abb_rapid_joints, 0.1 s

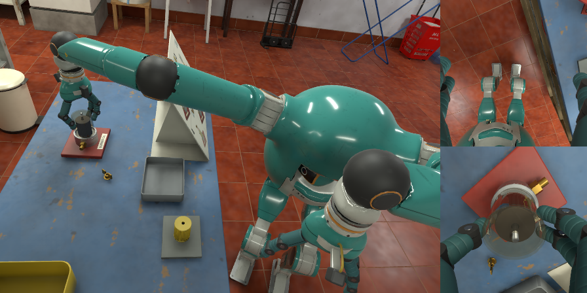R joints 146 69 101 73 59 80 -96, 237 -740 883, 0 0 -100, -98 20 0, 49, tips 0 -34 145, 12 32 146, -12 32 146. L joints 146 34 -75 70 -68 103 -18, 505 -51 1009, 0 0 -100, 0 -100 0, 126, tips 0 75 145, 12 -74 147, -12 -74 147. Torso joints 313. Base. Camera 799 -184 1479, -73 -15 -67, -33 93 15
T_ROB_R: MoveAbsJ [146.5,69.0,100.7,73.1,59.3,79.9,-95.8], vmax, fine, tool0;
T_ROB_R: g_MoveTo 49.0;
T_ROB_R: Set_thumb [0.0,-33.8,145.3];
T_ROB_R: Set_index [11.5,32.4,146.4];
T_ROB_R: Set_middle [-11.5,32.2,146.2];
T_ROB_L: MoveAbsJ [145.9,33.6,-75.4,70.3,-67.6,103.5,-17.8], vmax, fine, tool0;
T_ROB_L: g_MoveTo 126.1;
T_ROB_L: Set_thumb [0.0,75.2,145.4];
T_ROB_L: Set_index [11.5,-74.1,146.5];
T_ROB_L: Set_middle [-11.5,-74.1,146.5];
Set_torso [312.5];
Set_base [0.0,0.0,0.0];

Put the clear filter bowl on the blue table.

T_ROB_R: MoveAbsJ [148.8,68.7,96.4,71.1,58.7,83.6,-95.1], vmax, fine, tool0;
T_ROB_R: g_MoveTo 33.8;
T_ROB_R: Set_thumb [0.0,-8.2,137.5];
T_ROB_R: Set_index [11.5,10.6,141.5];
T_ROB_R: Set_middle [-11.5,12.0,141.4];
T_ROB_L: MoveAbsJ [145.9,33.7,-75.4,70.4,-67.6,103.4,-17.8], vmax, fine, tool0;
Set_base [0.0,0.1,0.0];
